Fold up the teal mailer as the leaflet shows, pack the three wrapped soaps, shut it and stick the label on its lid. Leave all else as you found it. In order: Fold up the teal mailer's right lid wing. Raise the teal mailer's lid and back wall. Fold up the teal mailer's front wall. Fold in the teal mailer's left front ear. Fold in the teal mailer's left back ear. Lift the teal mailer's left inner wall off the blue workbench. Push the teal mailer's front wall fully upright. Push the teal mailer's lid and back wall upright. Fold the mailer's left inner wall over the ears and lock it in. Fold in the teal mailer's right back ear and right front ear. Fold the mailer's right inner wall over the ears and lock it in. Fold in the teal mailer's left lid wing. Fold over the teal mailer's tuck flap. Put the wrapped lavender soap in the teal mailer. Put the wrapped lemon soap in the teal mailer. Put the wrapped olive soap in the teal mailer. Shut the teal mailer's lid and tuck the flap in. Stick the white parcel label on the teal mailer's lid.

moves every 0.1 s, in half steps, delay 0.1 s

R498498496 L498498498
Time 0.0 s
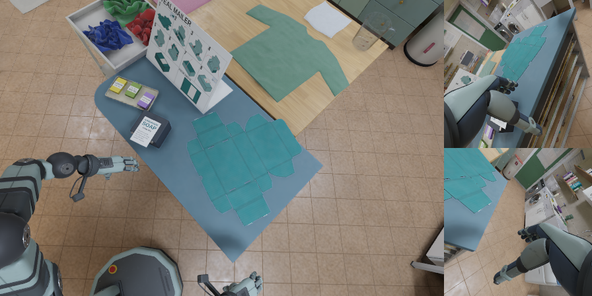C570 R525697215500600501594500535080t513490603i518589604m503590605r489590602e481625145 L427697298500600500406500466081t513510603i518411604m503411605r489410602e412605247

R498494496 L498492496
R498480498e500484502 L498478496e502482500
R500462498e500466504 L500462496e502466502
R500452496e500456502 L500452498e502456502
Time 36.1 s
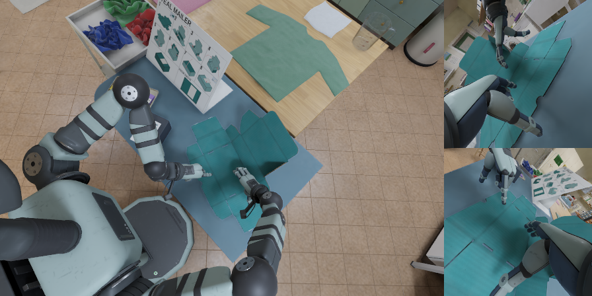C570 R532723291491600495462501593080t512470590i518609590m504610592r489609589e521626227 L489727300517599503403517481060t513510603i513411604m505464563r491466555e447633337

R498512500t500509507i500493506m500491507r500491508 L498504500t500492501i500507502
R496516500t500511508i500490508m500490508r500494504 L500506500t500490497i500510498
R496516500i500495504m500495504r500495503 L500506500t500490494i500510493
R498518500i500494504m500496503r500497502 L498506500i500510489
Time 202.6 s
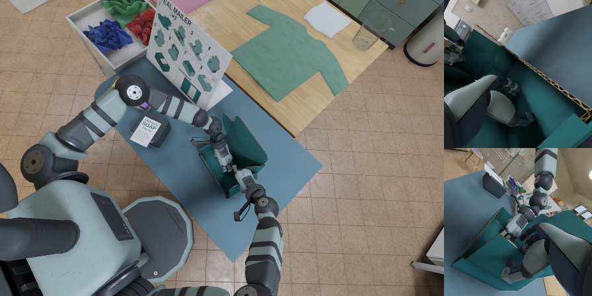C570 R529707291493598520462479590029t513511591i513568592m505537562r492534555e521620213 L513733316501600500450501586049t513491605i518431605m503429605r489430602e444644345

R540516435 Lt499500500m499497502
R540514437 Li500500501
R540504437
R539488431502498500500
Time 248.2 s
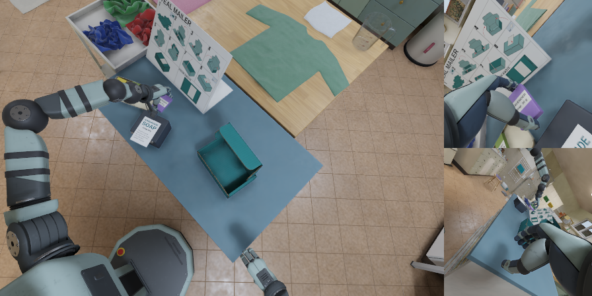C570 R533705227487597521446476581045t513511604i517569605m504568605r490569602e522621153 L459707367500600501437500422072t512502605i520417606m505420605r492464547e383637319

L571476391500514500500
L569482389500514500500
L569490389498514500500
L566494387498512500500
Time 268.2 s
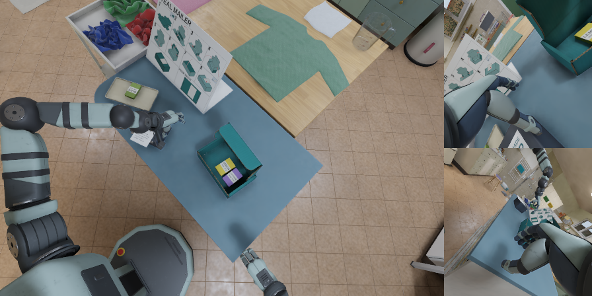C570 R533705226487597521447476581045t513511604i517569605m504568605r490569602e522621153 L459708352500600500433500426081t513509604i520412605m505412606r491466556e380636318

L420504590500486502500
L420508590500486502500
L420512590502484500500
L420514590502484500500e476530500
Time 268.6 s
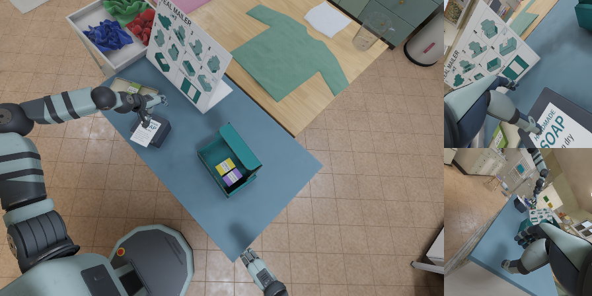C570 R533705227487597521447476581045t513511604i517569605m504568605r490569602e522621153 L442710372500600500442500419081t513509604i520412605m505412606r491466556e370642317

L420518590500484500500
L422524590500484500500
L426526587502484500500
L429526581502486502500
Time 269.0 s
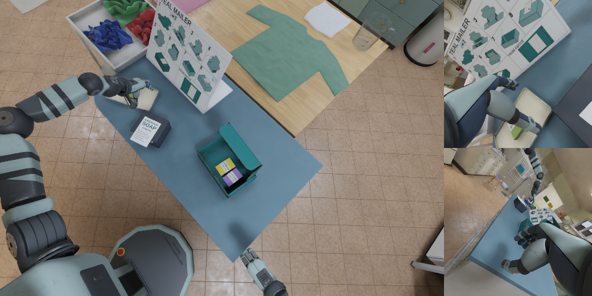C570 R533705227487597521447476581045t513511604i517569605m504568605r490569602e522621153 L427715389500600500450500413081t513509604i520412605m505412606r491466556e370646318

L435526577502488502500
L441526568502488500500
L450524560502488500500
L468514534502492500500
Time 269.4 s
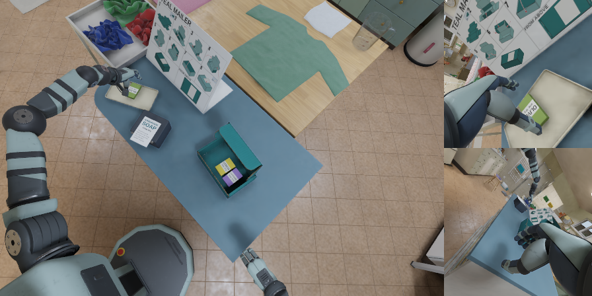C570 R533705227487597521447476581045t513511604i517569605m504568605r490569602e522621153 L414721404499600500458500409081t513509604i520412605m505412606r491466556e377648321

L489504511
hold
hold
hold
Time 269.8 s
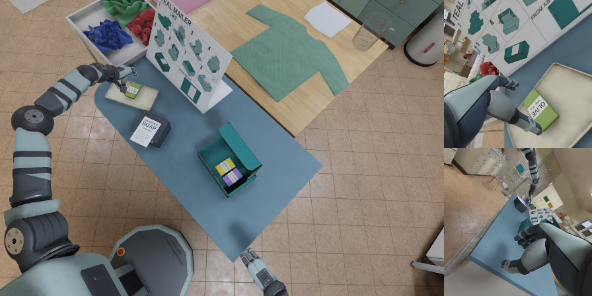C570 R533705226487597521446476581045t513511604i517569605m504568605r490569602e522621153 L413722406499600501459500409081t513509604i520412605m505412606r491466556e379649321

hold
L502498494
hold
L500496494
hold
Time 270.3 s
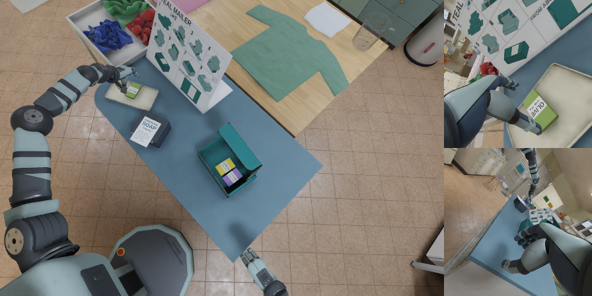C570 R533705227487597521447476581045t513511604i517569605m504568605r490569602e522621153 L413722405499600501459500409081t513509604i520412605m505412606r491466556e378649321

hold
L500498496
L500508494500498500500t500499500i500501500m500502499
L499526488500496500500t500495501i500503501m500501500
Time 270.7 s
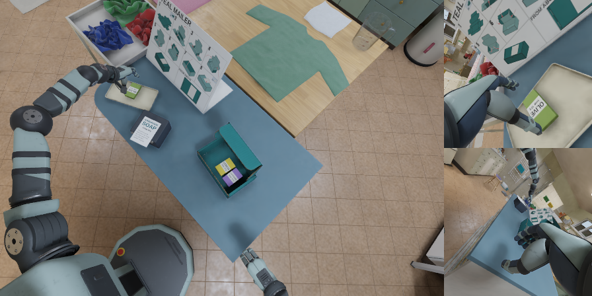C570 R533705227487597521447476581045t513511604i517569605m504568605r490569602e522621153 L413722405499600501459500409081t513509604i520413605m505412605r491466556e378649321

L499538486500494500500t500499500i500501500
L499534486m500501500
L497520486i500499500m500501500
L493508480
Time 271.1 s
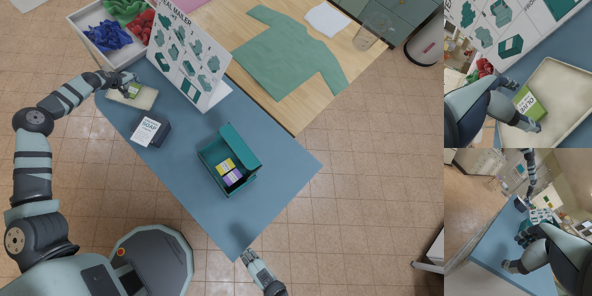C570 R533705227487597521447476581045t513511604i517569605m504568605r490569602e522621153 L413730403499600500462500408081t513507604i520414605m505413605r491466556e377652321

L491504479
L493510482
L497512490
hold
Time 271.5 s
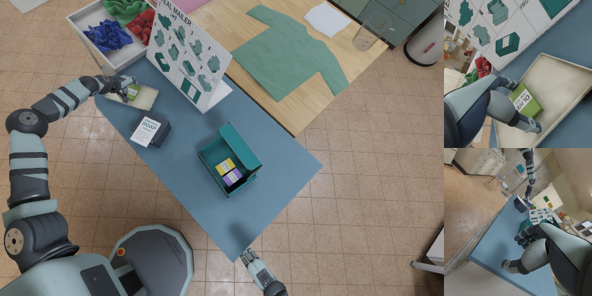C570 R533705226488597521446476581045t513511604i517569605m504568605r490569602e522621153 L412732400499600501462500408081t513507604i520413605m505413605r491466556e374652320

L500500498
Li500501500
hold
Lt500495501i500502500m500503500
Lt500493501i500505500m500505500
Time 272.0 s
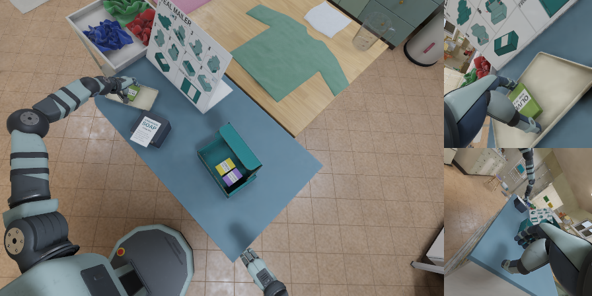C570 R533705227487597521446476581045t513511604i517569605m504568605r490569602e522621153 L412732400499600500462500408080t513507604i520414605m505414605r491466556e374652320

Li500506500
Lt500495500i500505500m500505500
Lt500501500i500499500m500501500
Lt500495501i500502501m500502500
